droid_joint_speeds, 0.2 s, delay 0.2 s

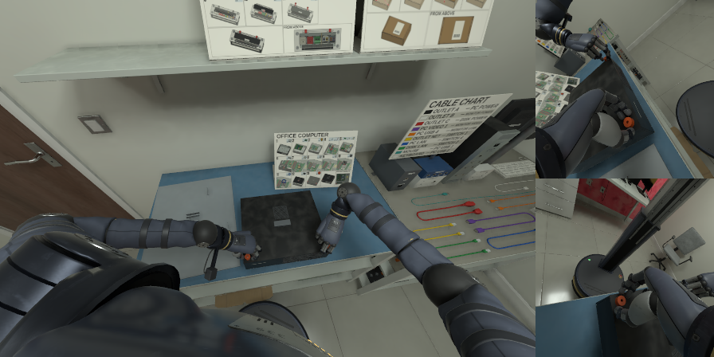R joints 48 15 -68 65 80 -102 -126, 437 -90 111, 0 1 -100, -99 16 0, 24, tips 15 27 124, 24 66 125, 6 66 125, -10 40 65, -21 39 60. L joints 5 64 -57 125 37 -34 -1, 288 173 110, 0 0 -100, -49 87 0, 24, tips 15 -27 124, 24 -66 126, 7 -66 125, -10 -40 66, -22 -39 59. Torso joints 880. Base. Camera 122 29 788, 60 24 -76, 37 -93 0

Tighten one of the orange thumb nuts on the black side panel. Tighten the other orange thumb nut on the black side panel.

[0.00, 0.00, 0.00, -0.02, 0.00, 0.00, -0.02, 0.83, 0.000, 0.017, 0.000, -0.004, -0.021, 0.000, 0.000, -0.020, 0.000, 0.000, 0.000, 0.000, 0.000, 0.000, 0.000, 0.01, -0.01, 0.00, 0.00, 0.00, -0.02, 0.00, 0.86, 0.003, -0.025, 0.000, -0.005, 0.027, 0.004, 0.000, 0.025, 0.000, 0.000, 0.000, 0.000, 0.000, 0.000, 0.000, 0.000, 0.000, 0.000, 0.00]
